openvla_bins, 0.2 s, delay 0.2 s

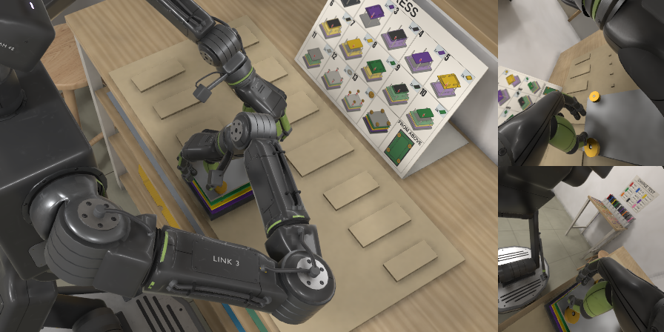R -93 25 1329, -1 59 81, -88 -39 27, 29, tips 23 27 124, 23 71 125, 7 72 125, -10 41 66, -22 39 60. L 31 -66 1395, 1 58 81, -88 -38 28, 28, tips 9 -28 123, 24 -72 125, 6 -72 125, -10 -40 66, -21 -39 59. Base. Camera 1191, 0 -58 -81

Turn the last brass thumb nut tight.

136 130 127 128 128 128 88 126 126 128 128 128 128 128 128 128 128 128 128 128 128 128 120 126 130 128 128 128 87 130 131 129 128 128 128 128 128 128 128 128 128 128 128 128 128 128 128
